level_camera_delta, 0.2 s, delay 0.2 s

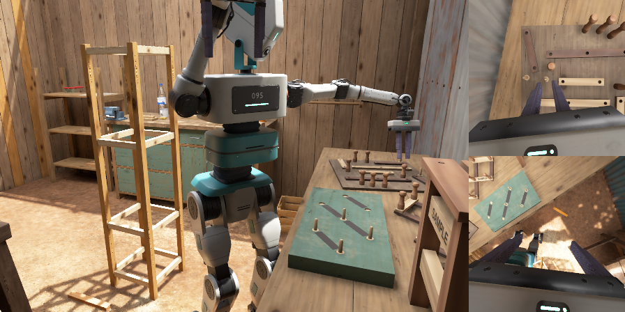R 1 -29 833, 0 100 0, -87 0 -50, 128. L 786 415 1457, 0 96 -26, -100 0 -1, 26. Base. Camera 515, 0 27 96, 100 1 0

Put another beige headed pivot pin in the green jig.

R500500500 L504540488 B500500500
